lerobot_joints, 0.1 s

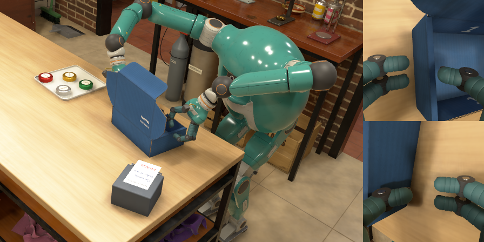R joints 116 79 -89 93 -51 52 -76, 588 -168 838, 11 59 -80, 24 -80 -55, 22, tips 0 -21 130, 12 19 130, -12 19 130. L joints 151 73 -122 108 -80 35 -30, 608 135 895, 45 -36 -82, -11 -93 35, 30, tips 0 24 130, 12 -23 131, -12 -23 131. Torso joints 330. Base. Camera 1459 979 1716, -61 -58 -54, -75 64 15
{"right_j1.pos": 116.4, "right_j2.pos": 78.7, "right_j3.pos": -89.2, "right_j4.pos": 93.1, "right_j5.pos": -50.9, "right_j6.pos": 52.4, "right_j7.pos": -75.6, "right_grip.pos": 18, "right_thumb_x.pos": 0.0, "right_thumb_y.pos": -20.6, "right_thumb_z.pos": 129.9, "right_index_x.pos": 11.5, "right_index_y.pos": 19.0, "right_index_z.pos": 130.4, "right_middle_x.pos": -11.5, "right_middle_y.pos": 18.8, "right_middle_z.pos": 130.3, "left_j1.pos": 151.3, "left_j2.pos": 73.3, "left_j3.pos": -122.0, "left_j4.pos": 108.4, "left_j5.pos": -79.9, "left_j6.pos": 34.9, "left_j7.pos": -30.0, "left_grip.pos": 23, "left_thumb_x.pos": 0.0, "left_thumb_y.pos": 23.8, "left_thumb_z.pos": 129.7, "left_index_x.pos": 11.5, "left_index_y.pos": -22.8, "left_index_z.pos": 130.7, "left_middle_x.pos": -11.5, "left_middle_y.pos": -23.0, "left_middle_z.pos": 130.6, "t1.pos": 329.6, "forward.pos": 0.0, "left.pos": 0.0, "turn_left.pos": 0.0}

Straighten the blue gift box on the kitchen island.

{"right_j1.pos": 116.5, "right_j2.pos": 78.7, "right_j3.pos": -89.2, "right_j4.pos": 93.1, "right_j5.pos": -50.9, "right_j6.pos": 52.5, "right_j7.pos": -75.5, "right_grip.pos": 18, "right_thumb_x.pos": 0.0, "right_thumb_y.pos": -20.4, "right_thumb_z.pos": 129.7, "right_index_x.pos": 11.5, "right_index_y.pos": 18.5, "right_index_z.pos": 130.4, "right_middle_x.pos": -11.5, "right_middle_y.pos": 18.4, "right_middle_z.pos": 130.3, "left_j1.pos": 150.7, "left_j2.pos": 68.7, "left_j3.pos": -121.5, "left_j4.pos": 110.7, "left_j5.pos": -98.8, "left_j6.pos": 36.5, "left_j7.pos": -13.7, "left_grip.pos": 24, "left_thumb_x.pos": 0.0, "left_thumb_y.pos": 24.6, "left_thumb_z.pos": 129.9, "left_index_x.pos": 11.5, "left_index_y.pos": -22.9, "left_index_z.pos": 130.6, "left_middle_x.pos": -11.5, "left_middle_y.pos": -23.1, "left_middle_z.pos": 130.5, "t1.pos": 329.3, "forward.pos": 0.0, "left.pos": 0.1, "turn_left.pos": 0.0}
